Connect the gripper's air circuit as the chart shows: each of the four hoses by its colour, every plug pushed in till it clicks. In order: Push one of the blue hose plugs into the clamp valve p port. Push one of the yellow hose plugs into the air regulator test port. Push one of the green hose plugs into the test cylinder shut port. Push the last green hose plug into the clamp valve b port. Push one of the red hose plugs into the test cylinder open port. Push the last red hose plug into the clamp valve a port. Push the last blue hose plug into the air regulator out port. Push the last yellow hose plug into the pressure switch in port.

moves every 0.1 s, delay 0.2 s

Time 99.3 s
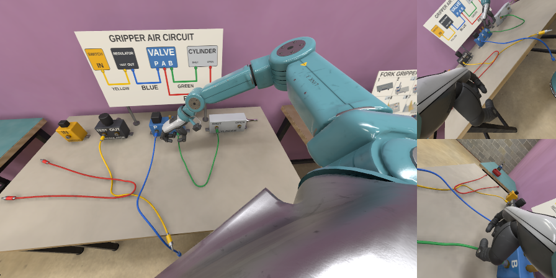C548 R463613349500600496400500498010t517529606i518564608m506544574e550532343 L384606237500600500486500401009t518470606i518435607m507457574e395538147 E465549

hold
B501501500
B502502501
B502503501
B503504502
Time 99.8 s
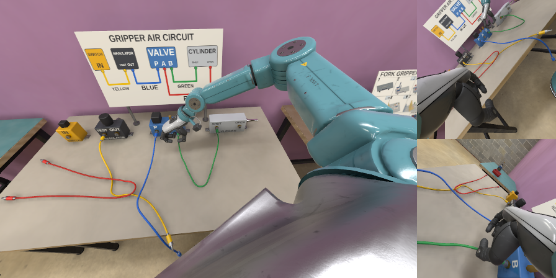C548 R463613349500600495400500498010t517529606i518564608m506544574e550533343 L384605237500600500486500401009t518470606i518435607m507457574e395538147 E465549

B504504502
B505505503
B505506503
B506507504
B506508504
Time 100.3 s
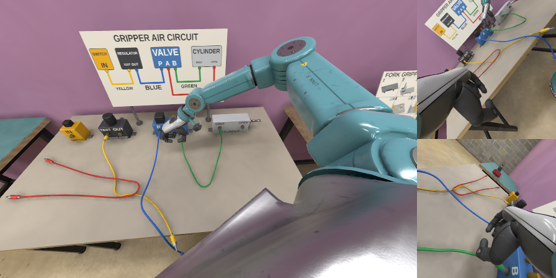C548 R463613348500600495400500498010t517529606i518564608m506544574e551533343 L384605237500600500486500401009t518470606i518435607m507457574e395538147 E465549

B506508504
B506508504
B507508504
B507508504
B507508503
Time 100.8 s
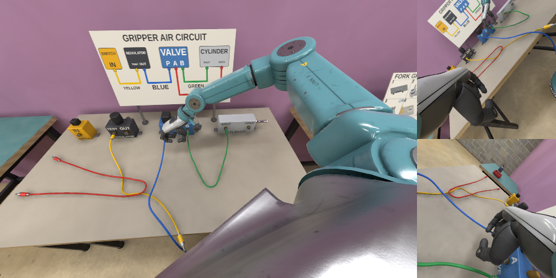C548 R463613349500600495400500498010t517529606i518564608m506544574e550533343 L384605237500600500486500401009t518470606i518435607m507457574e395538147 E465549

B506507503
B505507503
B505506503
B505505503
B504505503
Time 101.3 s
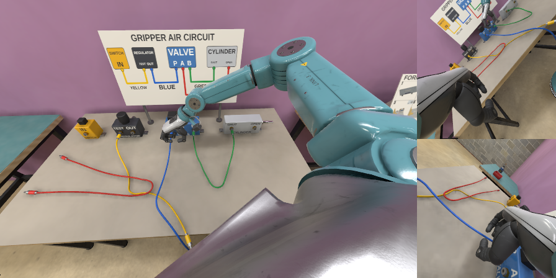C548 R463613349500600495400500498010t517529606i518564608m506544574e550533343 L384605237500600500486500401009t518470606i518435607m507457574e395538147 E465549

B503504502
R500499499 B502503501
hold
hold
hold
